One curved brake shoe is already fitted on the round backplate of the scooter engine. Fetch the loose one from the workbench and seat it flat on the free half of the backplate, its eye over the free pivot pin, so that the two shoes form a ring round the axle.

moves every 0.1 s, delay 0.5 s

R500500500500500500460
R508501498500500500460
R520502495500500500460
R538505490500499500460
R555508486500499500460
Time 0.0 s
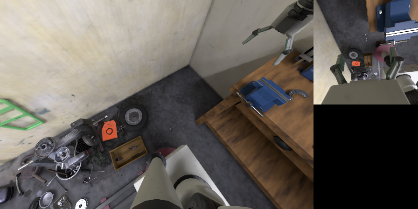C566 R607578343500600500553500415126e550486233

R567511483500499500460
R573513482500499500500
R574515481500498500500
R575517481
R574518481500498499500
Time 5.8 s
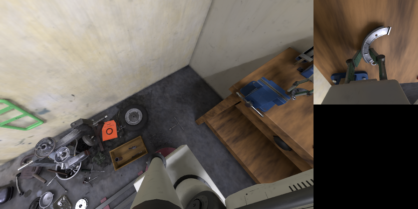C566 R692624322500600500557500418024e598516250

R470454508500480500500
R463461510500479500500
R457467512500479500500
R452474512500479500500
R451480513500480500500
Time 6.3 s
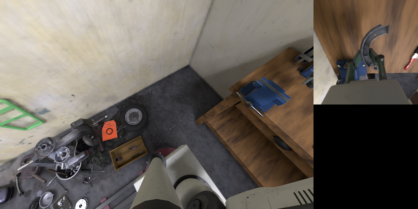C566 R688603323500600500568500427000e591508246

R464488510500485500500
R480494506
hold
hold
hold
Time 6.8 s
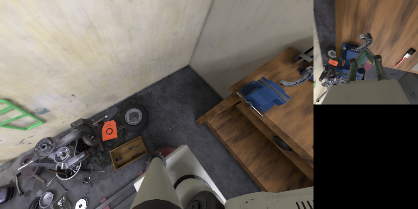C566 R672588328500600500587500451000e579499243

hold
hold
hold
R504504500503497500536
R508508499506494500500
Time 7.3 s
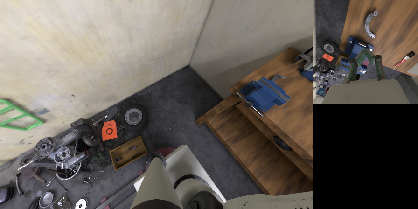C566 R665586330500600500592500460000e576497242

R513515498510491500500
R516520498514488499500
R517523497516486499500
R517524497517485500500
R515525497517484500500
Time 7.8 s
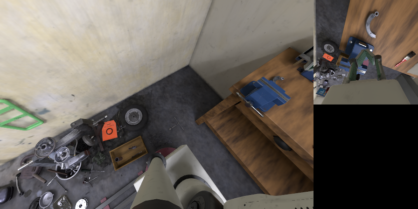C566 R665587330500600502592501461004e576497242

R514526497518484500500
R511527496518484500500
R510527496517485500500
R508528496517485500500
R507528496517485500500
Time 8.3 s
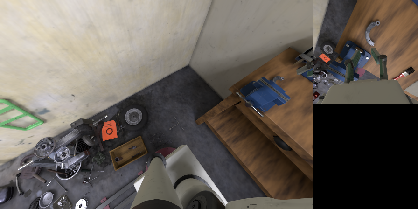C566 R672595329498598522598506480036e580497238

R505528495517484500500
R504529495517484500500
R502529495517484500500
R500529495517485500500
R499525495515487500500
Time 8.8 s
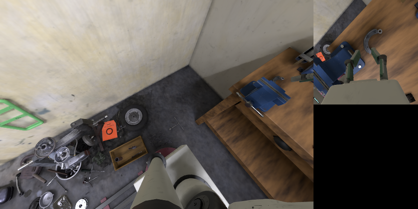C566 R676607328491589545600508504036e588501236

R498520496511490500500
R499512497507494500500
hold
hold
hold
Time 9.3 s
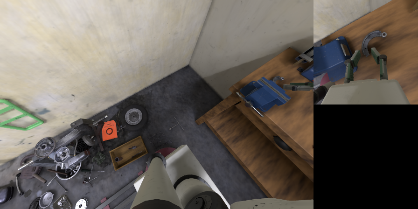C566 R677620325479574563595502530036e599508236

hold
R499502502
R499504504
R498507507
R497509509499499500500
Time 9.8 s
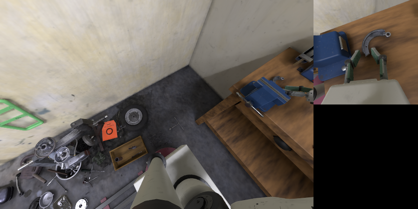C566 R677623325475570567594500535036e602511236

R497510510
R497510510
R497508508
R498507507
hold
hold
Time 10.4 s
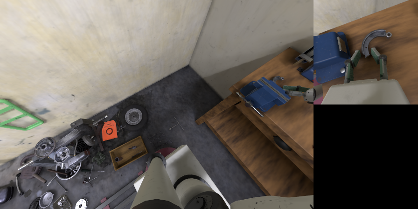C566 R676626327475571566594500535036e603513238

hold
R500501501500500500464
hold
hold
hold
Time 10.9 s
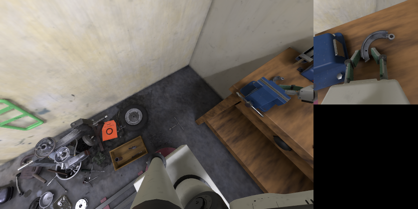C566 R675628330475571566593500536036e603514240

hold
hold
hold
hold
R501499498497502497500
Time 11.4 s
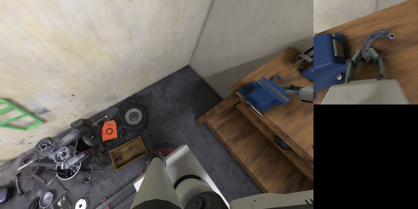C566 R675629330475571566593500536023e603514240

R502496496494504493500
R505493494489506487500
R508491492485508482500
R511490491482509480500
R513489490480510479500
R514489489480510480500
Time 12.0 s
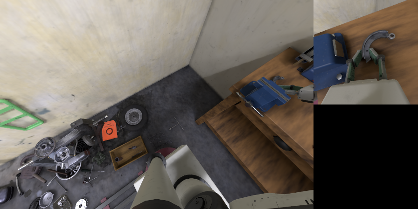C566 R675628330478573564594498534023e602513239

R515490489479510480500
R517491487479510480500
R517492487478510481500
R516494487478510482500
R515495489477510483500
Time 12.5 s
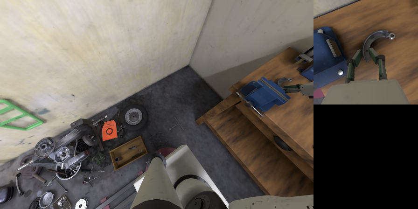C566 R680625326506590544595481525023e590503239

R512496492476510483500
R509497494476510484500
R506499497475510484500
R503499501475510485500
R499501505474510486500
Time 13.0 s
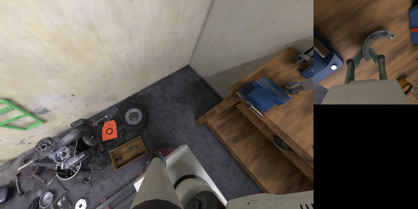C566 R686622320534593511591465520023e584502243

R497502508475510487500
R496503509477509489500
R496504510479508491500
R497504508483506494500
R498504506488505496500
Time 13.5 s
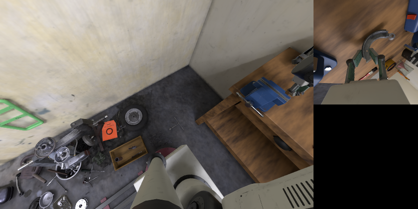C566 R689621319551581473585453523023e584509256

R499503503493503498500
R500502501497502499519
R500502500
hold
hold
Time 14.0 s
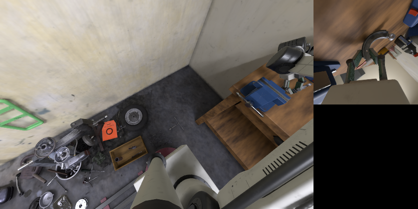C566 R687622323557563447582450528023e586523270

hold
hold
R500500500504497502500
R500499499508495503500
R500499498514491505500
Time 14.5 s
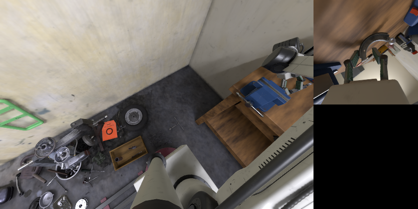C566 R687623323556561444582450528042e587525271

R500499498518489507500
R500499498522487508500
R500498498523486508500
R500498498524486508500
R500499497524485509500
R500499497523485509500
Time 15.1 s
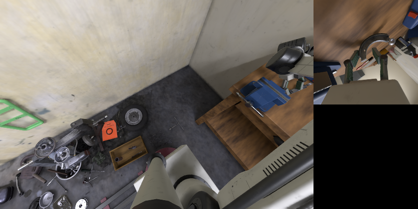C566 R687623323557570457582450528042e585517265

R500499497523486509500
R500499498524486508500
R501500498524486508500
R502499497524486508500
R502500497523486509500
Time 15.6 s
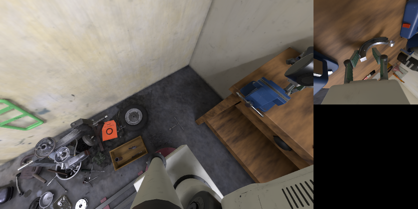C566 R687623322553585495582451528042e582504250

R502500497523486509500
R502500498524485508500
R501500498524485508500
R502501498523486508500
R502501498521487508500
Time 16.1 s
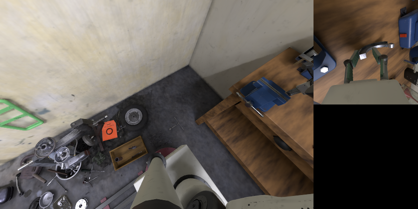C566 R688623321540585534582450528042e583499239

R502501499518489507500
R501500499514491505500
R500500500511493504500
hold
R500501500503498501460
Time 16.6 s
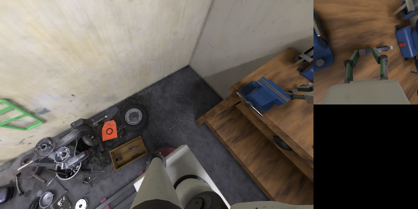C566 R688623320521572566582450528042e592502233

R500500500501499500460
R500500500500500500460
hold
hold
hold
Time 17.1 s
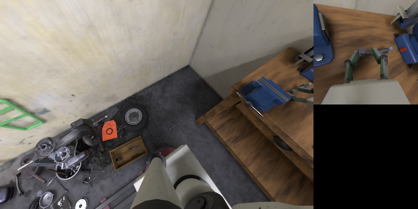C566 R688623320511562578582450528040e598506231

hold
hold
R499499502496502499500
R498498505491504497500
R497497508484507495500
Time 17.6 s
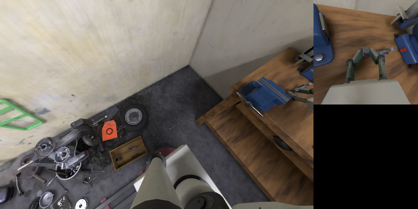C566 R688623320511562578582450528022e598506231

R497497511478509493500
R497497511475510493500
R498496511473510493500
R499497509473511494500
R499497507472511494500
R500499505472511495500
R500500504472511496500
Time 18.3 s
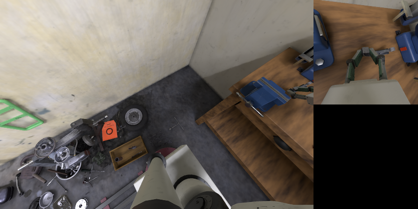C566 R688622323520575563582452532022e590502235

R501502503472511497500
R501503502471511498500
R500504502471511499500
R500505502471511500500
R500506503471511501500
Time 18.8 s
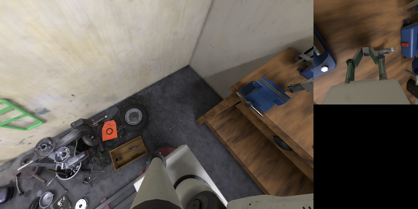C566 R687622326532591525584460537022e585502244

R501508504471511502500
R501510506471511503500
R501511507472511504500
R501510508475510505500
R501510507479509505500
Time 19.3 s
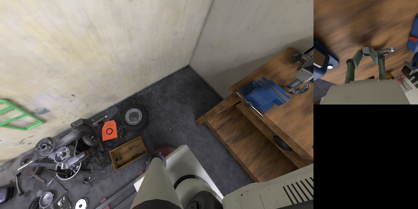C566 R687623327534592481590475537022e589514258

R501508505483507504500
R501507503488505503500
R500504502493502502500
R500503500497501502500
R500502500
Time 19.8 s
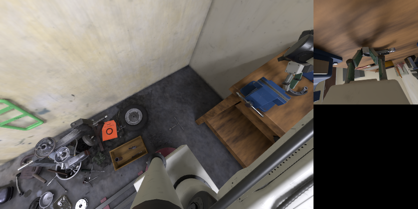C566 R688626330523579443596493529022e597539275

hold
hold
R500500500500500500500
hold
hold
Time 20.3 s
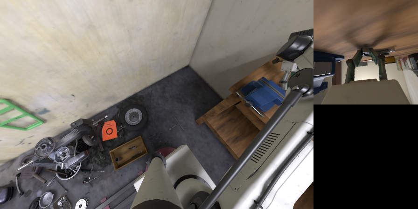C566 R688628331517570431597500524022e600550280

hold
R500500500500500500527
hold
hold
hold
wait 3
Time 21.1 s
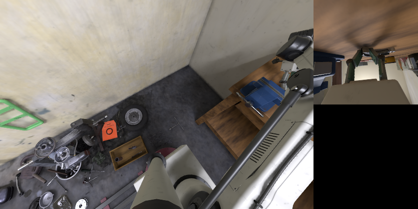C566 R688628331517570431597500524026e599550280

R499497503
R498492507
R498484512501500500500
R499477514501499500500
R503472510502494503500
R507471502504488506500
R512474493507478512500
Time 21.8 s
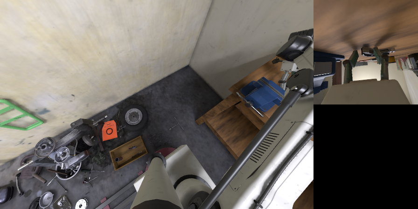C566 R688627331517570431597500524050e599551280

R515480487510469516500
R515485484512463519500
R514488484513461520500
R513490484513460520500
R513490485514460520500
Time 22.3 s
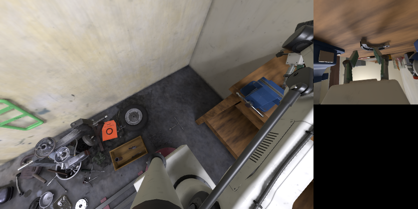C566 R689617335519573435595503532050e598544278

R512491486514460521500
R510491487514460521500
R509493489514460521500
R507494490514460520500
R506494492512465518500
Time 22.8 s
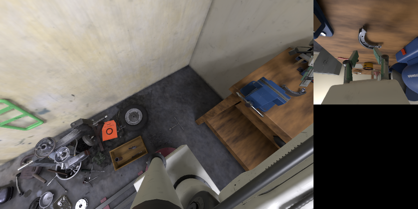C566 R695612329525589461562516577050e595522262

R505495494510471514500
R503497497506481509500
R501499498
hold
hold
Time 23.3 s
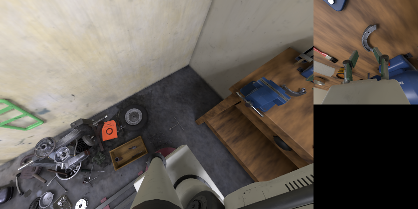C566 R699608323510599491505508600050e598516251

hold
hold
R504516499
R507531498500499501500
R511544497
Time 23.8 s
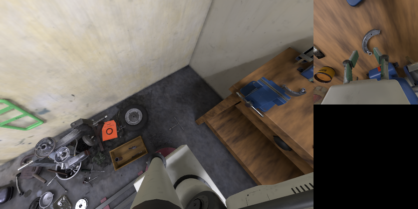C566 R700607322500600499483501598050e600516249

R511544497
R507532498
hold
hold
R500501500
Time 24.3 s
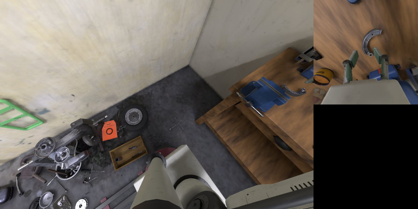C566 R702615322500600499482501598050e603520250

hold
hold
R500506500
R500512500
R501514500
R501512500
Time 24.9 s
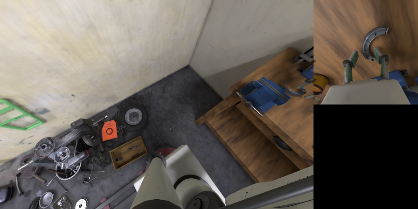C566 R704624321499600499482501598050e605523251

hold
R500503500
hold
R500500500500500500460
R500500500500500500460
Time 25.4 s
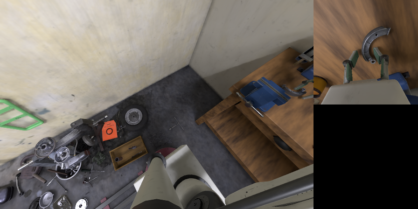C566 R704627321499600499482501598050e606525252

R500500500500500500460
R500500500500500500462
hold
hold
hold
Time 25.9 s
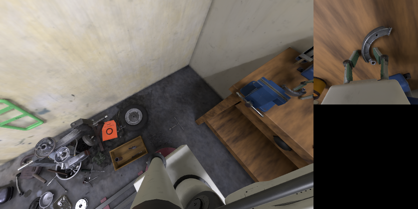C566 R704628321499600499482501598038e607525252

hold
R500494500
R500486500
R499474500
R499465501500501500500
R496455501500504500500
